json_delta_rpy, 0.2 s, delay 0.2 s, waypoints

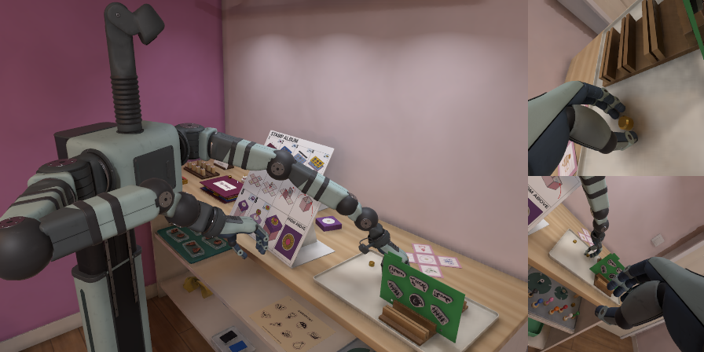R 439 -43 238, 22 26 -94, 61 72 34, 25, tips 13 21 104, 18 58 105, 3 58 105, -10 58 102. L 710 339 18, 0 0 -100, -98 -20 0, 29, tips 12 -19 105, 19 -60 105, 5 -60 105, -8 -34 56. Base. Camera 817 -702 690, -44 83 -34, 88 47 0

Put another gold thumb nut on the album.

{"right": {"position": {"x": 0.0, "y": -0.1, "z": 0.0}, "rotation": {"roll": 0.0, "pitch": 0.3, "yaw": -0.1}, "grip": 0.32, "thumb": {"thumb_x": 0.3, "thumb_y": 0.5, "thumb_z": 0.3}, "index": {"index_x": 0.0, "index_y": 0.6, "index_z": 0.0}, "middle": {"middle_x": 0.0, "middle_y": 0.1, "middle_z": 0.0}, "ring": {"ring_x": 0.0, "ring_y": -0.6, "ring_z": 0.0}}, "left": {"position": {"x": 0.0, "y": 0.1, "z": -0.2}, "rotation": {"roll": 0.0, "pitch": -0.2, "yaw": 0.0}, "grip": 0.00, "thumb": {"thumb_x": 1.7, "thumb_y": -15.4, "thumb_z": -0.9}, "index": {"index_x": -1.6, "index_y": 7.4, "index_z": 0.9}, "middle": {"middle_x": -1.6, "middle_y": 8.9, "middle_z": 0.6}, "ring": {"ring_x": 0.7, "ring_y": 0.1, "ring_z": -0.4}}, "base": {"forward": 0.5, "left": -0.7, "turn_left": 0.0}}
